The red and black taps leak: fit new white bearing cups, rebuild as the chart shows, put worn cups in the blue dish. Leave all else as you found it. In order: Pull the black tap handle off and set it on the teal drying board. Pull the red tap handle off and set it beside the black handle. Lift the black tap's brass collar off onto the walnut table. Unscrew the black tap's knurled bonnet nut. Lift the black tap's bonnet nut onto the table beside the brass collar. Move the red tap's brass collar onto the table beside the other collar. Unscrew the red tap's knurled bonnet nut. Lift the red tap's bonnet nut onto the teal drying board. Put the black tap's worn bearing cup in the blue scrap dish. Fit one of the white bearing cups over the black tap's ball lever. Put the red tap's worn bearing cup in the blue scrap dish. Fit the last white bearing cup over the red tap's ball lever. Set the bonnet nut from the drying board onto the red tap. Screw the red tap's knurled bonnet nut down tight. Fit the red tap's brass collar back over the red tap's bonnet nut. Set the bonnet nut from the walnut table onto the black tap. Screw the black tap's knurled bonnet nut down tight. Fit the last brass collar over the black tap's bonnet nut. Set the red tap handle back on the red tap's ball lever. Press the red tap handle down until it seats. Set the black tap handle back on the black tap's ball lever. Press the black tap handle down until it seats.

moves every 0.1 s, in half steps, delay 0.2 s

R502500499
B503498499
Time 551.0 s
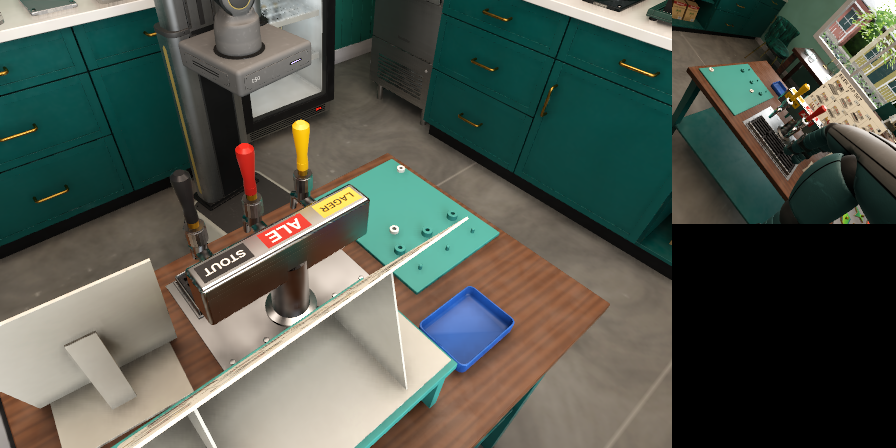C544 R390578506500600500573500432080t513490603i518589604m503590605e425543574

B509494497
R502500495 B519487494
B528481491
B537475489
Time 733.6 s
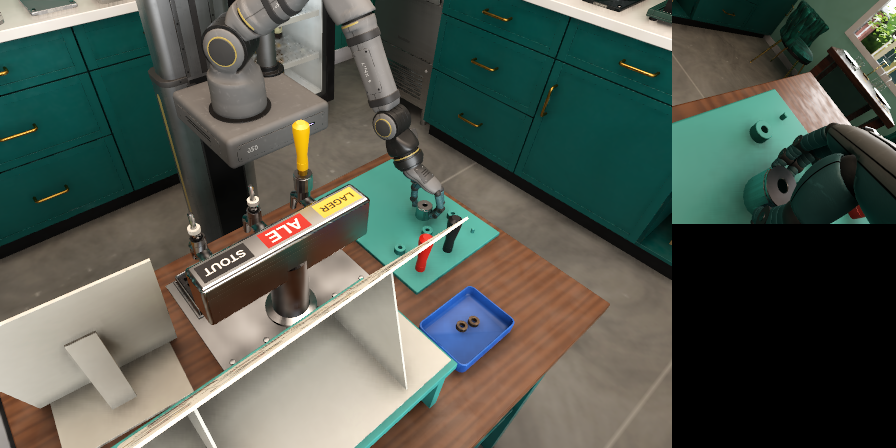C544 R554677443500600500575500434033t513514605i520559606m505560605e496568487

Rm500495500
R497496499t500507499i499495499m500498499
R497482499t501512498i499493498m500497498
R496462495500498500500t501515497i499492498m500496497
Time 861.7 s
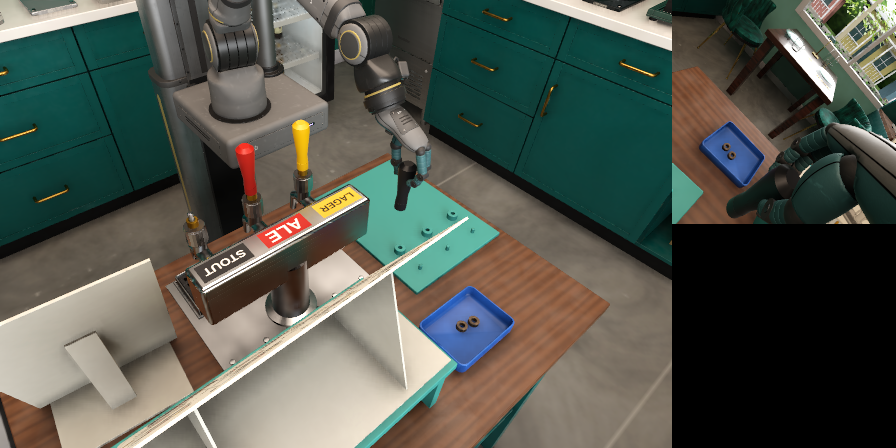C544 R526615397500600499559499420021t512522604i520555606m506555605e459549475

R372438461501516502500
R369444465500516500500
R365450466500516500500
R362458469500516500500
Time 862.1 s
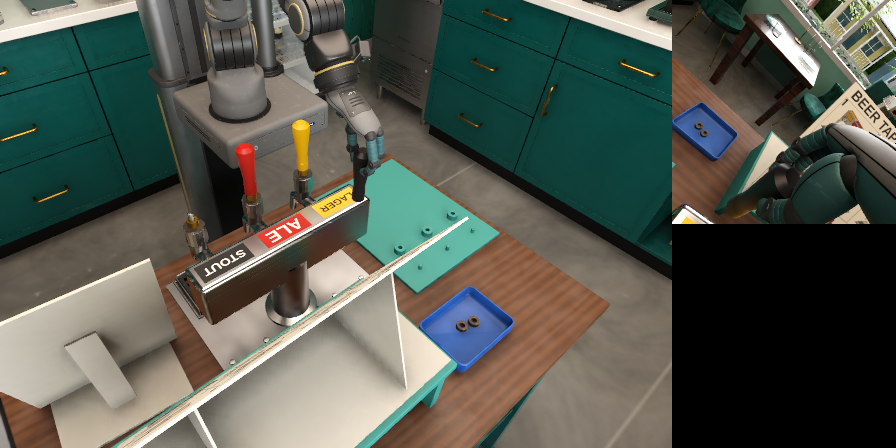C544 R506605391500600499552500415020t513522604i520556606m506555605e452546480

R361464472500516500500
R358470475501518502500
R357478478503518501500
R354486481503518501500
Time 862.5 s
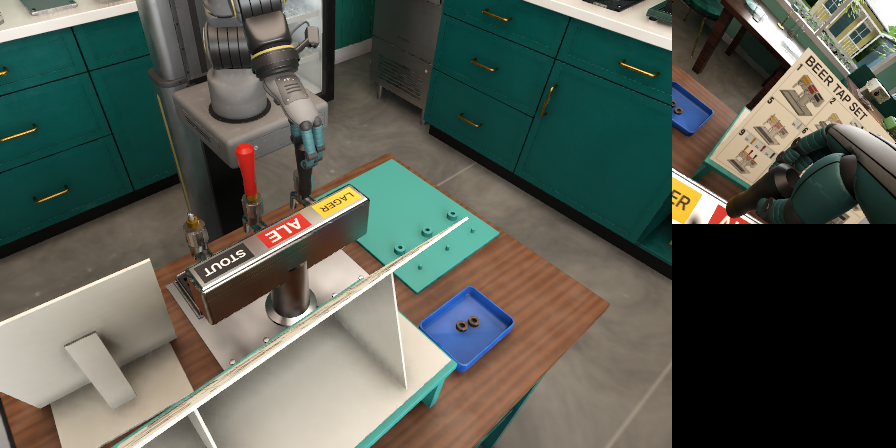C544 R484599387500600499544499410020t513522604i520556606m506555605e448544484

R355494483500516500500
R359502488500514500500
R369510491500510500500
R388520496500508500500
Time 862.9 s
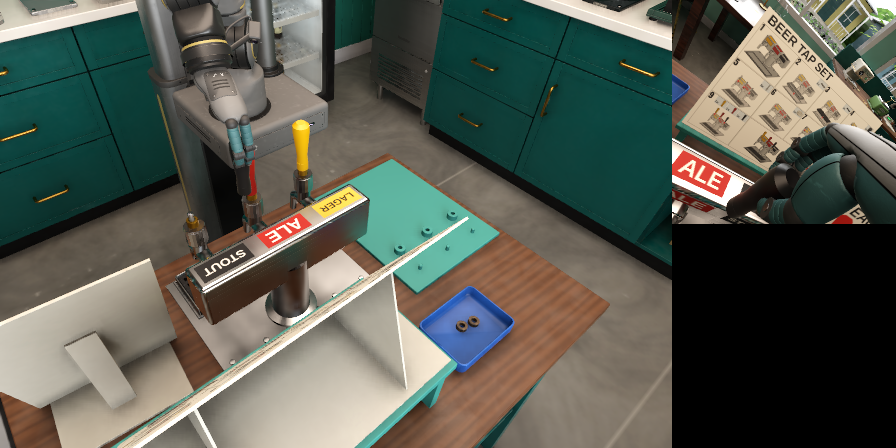C544 R459597384500600500535500406020t513522604i520556606m506555605e445544485

R409528498
R439530499501504502500
R465530499
R485522500
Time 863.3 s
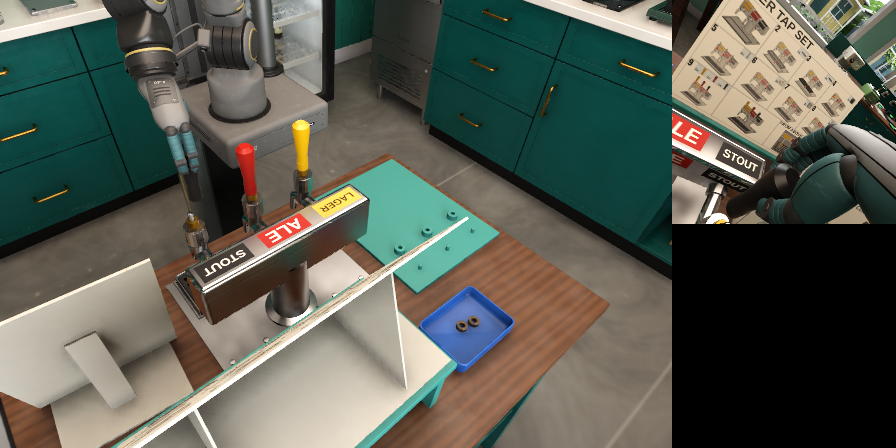C544 R446601384500600500533500405020t513522604i520556606m506555605e443544485

hold
hold
hold
hold
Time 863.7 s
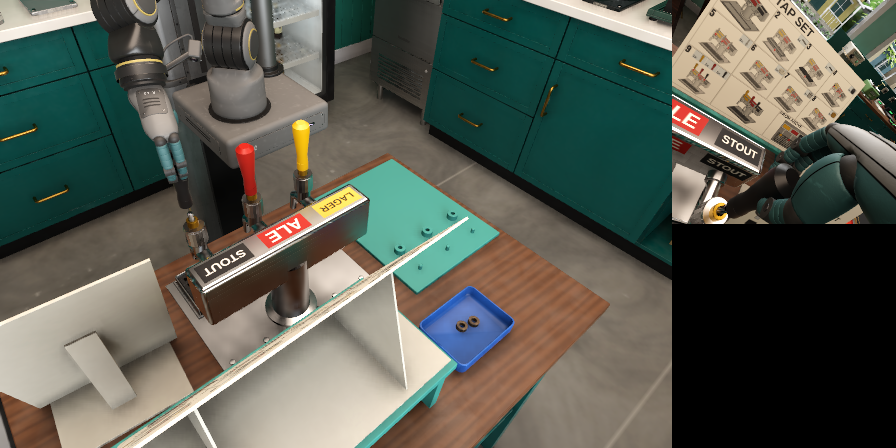C544 R444604384500600500532500405020t513522604i520556606m506555605e443544484

hold
hold
R502500499
R504502498
hold
hold
Rt501515496i498490497
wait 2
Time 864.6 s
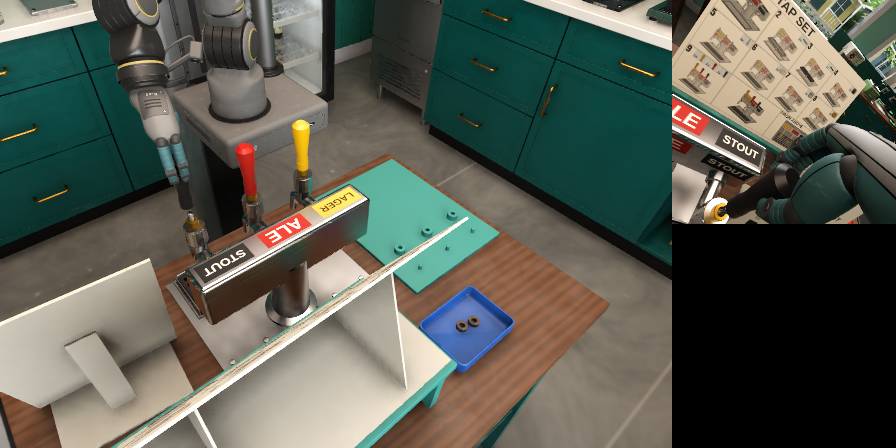C544 R444604384500600500532500405020t513522604i520556606m506555605e443544484

R500500500499500498500
R500504500
R498508501498500496500
R498512501498500496500
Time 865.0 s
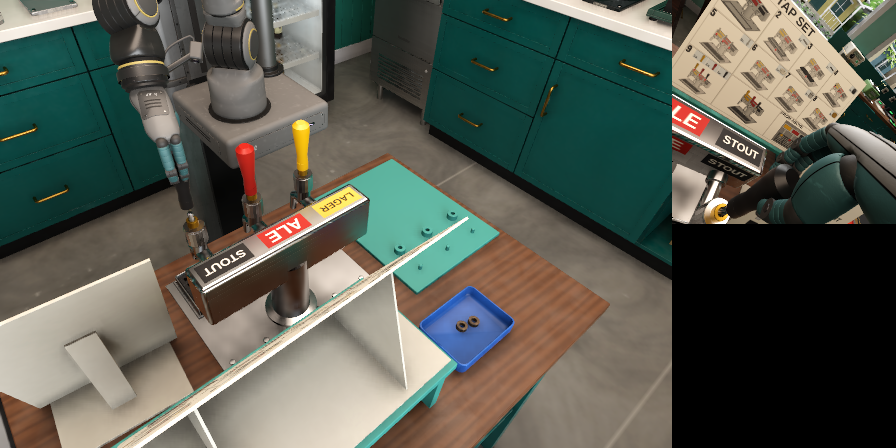C544 R444604384500600500532500405021t513522604i520555605m506555605e443544484

R498512501498500494500
R498512501
R500512500498500496500
R500512500
